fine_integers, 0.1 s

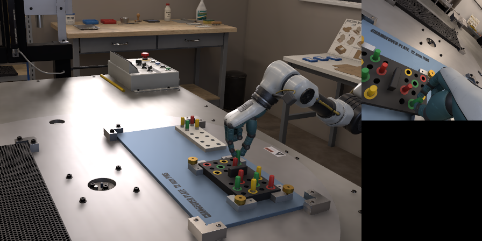R 567 -392 67, 0 0 -100, 86 -51 0, 0, tips 15 36 124, 16 58 125, 7 45 63, -10 42 56, -22 42 51. Base. Camera 1425 316 533, -64 -70 -33, -75 67 4
56729,-39177,6660,27253,15579,39,25,1484,3597,12421,1583,5771,12541,690,4475,6328,-1037,4243,5597,-2202,4173,5054,0,0,0

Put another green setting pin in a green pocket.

56754,-39217,6063,27252,15574,56,0,1584,4719,12060,1772,4643,12159,685,4427,6323,-1058,4262,5586,-2146,4127,5079,-1,0,2
